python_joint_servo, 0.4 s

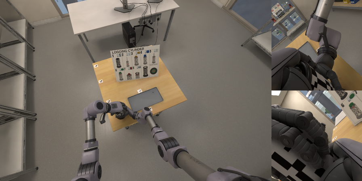R joints 12 -10 43 102 -55 -43, 430 103 969, -8 100 -6, 100 8 1, 46, tips 17 15 123, 23 77 124, 5 74 125, -14 78 121, -37 87 108. L joints 7 1 85 -143 88 96, 416 77 1014, 0 2 -100, -11 99 2, 80, tips 17 6 124, 24 -85 126, 5 -92 126, -15 -90 121, -38 -95 107. Torso joints 712. Base. Head -11 66. Camera 219 -12 1802, 40 -8 -91, -20 -98 0
right.servo_j([0.207, -0.175, 0.758, 1.781, -0.968, -0.748])
right.gripper.move(0.046)
right.move_thumb(0.017, 0.015, 0.123)
right.move_index(0.023, 0.077, 0.124)
right.move_middle(0.005, 0.074, 0.125)
right.move_ring(-0.014, 0.078, 0.121)
right.move_little(-0.037, 0.087, 0.108)
left.servo_j([0.117, 0.016, 1.478, -2.499, 1.530, 1.673])
left.gripper.move(0.080)
left.move_thumb(0.017, 0.006, 0.124)
left.move_index(0.024, -0.085, 0.126)
left.move_middle(0.005, -0.092, 0.126)
left.move_ring(-0.015, -0.090, 0.121)
left.move_little(-0.038, -0.095, 0.107)
torso.move(0.712)
base.move(0.000, 0.000, 0.000)
head.move(-0.198, 1.149)

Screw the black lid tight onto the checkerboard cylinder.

right.servo_j([0.214, -0.167, 0.750, 1.765, -0.985, -0.720])
right.gripper.move(0.031)
right.move_thumb(0.015, 0.053, 0.113)
right.move_index(0.022, 0.059, 0.121)
right.move_middle(0.005, 0.065, 0.122)
right.move_ring(-0.014, 0.074, 0.121)
right.move_little(-0.034, 0.080, 0.110)
left.servo_j([0.151, 0.024, 1.378, -2.497, 1.579, 1.551])
left.gripper.move(0.063)
left.move_thumb(0.008, -0.005, 0.125)
left.move_index(0.024, -0.083, 0.126)
left.move_middle(0.005, -0.088, 0.126)
left.move_ring(-0.015, -0.086, 0.122)
left.move_little(-0.039, -0.097, 0.106)
torso.move(0.710)
